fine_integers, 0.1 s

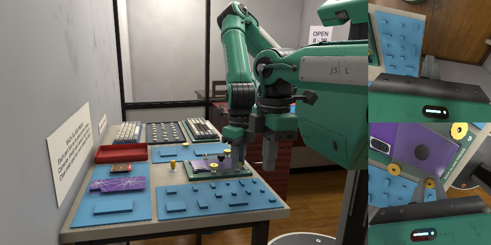R 437 45 44, 0 1 -100, -80 -59 0, 22. L 447 258 137, 1 0 -100, -2 100 0, 0. Base. Camera 692 735 377, -12 -95 -27, -99 13 -1
43736,4535,4420,-27995,14129,87,2239,44681,25815,13677,-380,31352,24,0,0,0,0

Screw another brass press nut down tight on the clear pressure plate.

43806,4335,4464,-27515,15239,-67,1623,44724,25753,13669,-378,31355,39,39,18,-5,-1
